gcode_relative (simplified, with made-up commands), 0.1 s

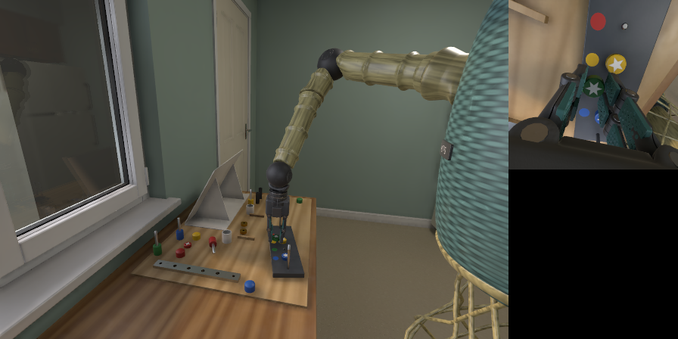R 587 -234 77, 1 0 -100, -96 -28 -1, 26. Base. Camera 332 539 563, 39 -88 -28, -91 -41 1

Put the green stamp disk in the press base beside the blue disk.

G91 G1 X-8.0 Y1.7 Z-4.7 A0.0 B0.0 C1.0 S16.7
